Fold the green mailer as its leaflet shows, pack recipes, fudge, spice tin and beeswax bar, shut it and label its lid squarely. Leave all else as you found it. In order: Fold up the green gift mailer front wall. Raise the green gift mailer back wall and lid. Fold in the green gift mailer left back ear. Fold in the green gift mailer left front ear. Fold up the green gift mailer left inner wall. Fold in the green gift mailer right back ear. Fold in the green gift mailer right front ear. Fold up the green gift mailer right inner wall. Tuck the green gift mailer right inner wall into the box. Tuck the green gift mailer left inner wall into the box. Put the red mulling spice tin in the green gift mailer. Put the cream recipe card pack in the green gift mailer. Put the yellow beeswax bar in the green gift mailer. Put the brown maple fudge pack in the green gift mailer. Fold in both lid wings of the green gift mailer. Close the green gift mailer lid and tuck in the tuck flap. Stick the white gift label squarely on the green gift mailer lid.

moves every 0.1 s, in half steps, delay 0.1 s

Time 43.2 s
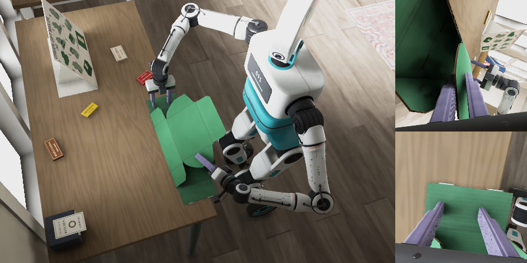C558 R479876524500600500594500533063e511793590 L524854441441529576444418488016e638832384

L458448487544504461504
L456448487544500461500
L452452485544498461505
L445458480544494463500e442502503
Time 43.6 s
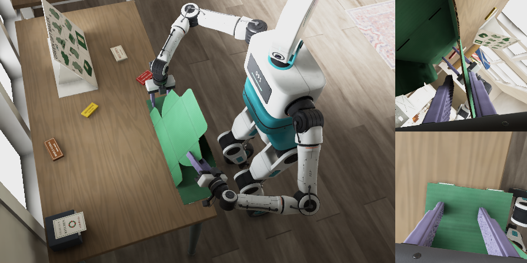C558 R479876524500600500594500533063e511793590 L515843439450519584424445467029e624834383

L439464477546492464506e448504506
L435470475544488465500
L431474476542484465513
L425480474540480463500
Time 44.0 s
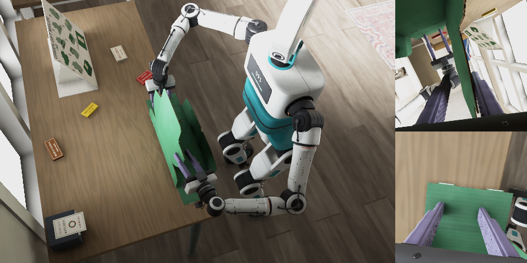C558 R479876524500600500594500533063e511793590 L503835434448504586415482450040e612835385

L423490475538478463513
L425498474534476464500
L428504472530474464504e484492500
L442510464524474467500
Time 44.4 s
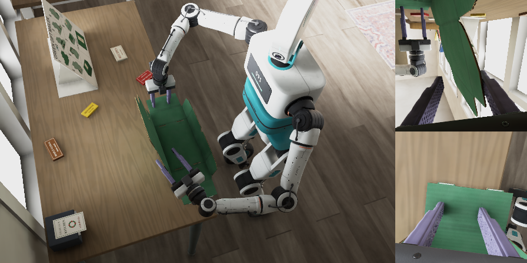C558 R479876524500600500594500533063e511793590 L487832429436496577424521438066e604836387

L462518454519476472500
L509518437512482481500
L548514426507490489500
L542508449
